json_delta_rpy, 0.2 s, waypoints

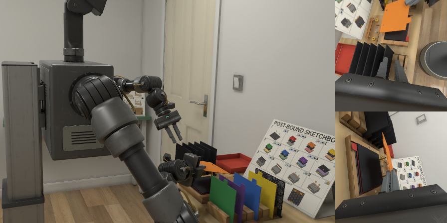R 511 -59 111, 85 49 -20, 23 0 97, 1. L 524 186 162, 29 -51 -81, -94 1 -34, 20. Base. Camera -143 -1144 544, 41 89 -17, 91 -41 3

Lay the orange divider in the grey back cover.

{"right": {"position": {"x": -0.7, "y": 0.9, "z": -12.4}, "rotation": {"roll": 0.1, "pitch": -3.8, "yaw": -0.5}, "grip": 0.00}, "left": {"position": {"x": 18.5, "y": 23.7, "z": -2.5}, "rotation": {"roll": 0.2, "pitch": 9.8, "yaw": 0.0}}, "base": {"forward": -0.1, "left": 0.0, "turn_left": 0.0}}
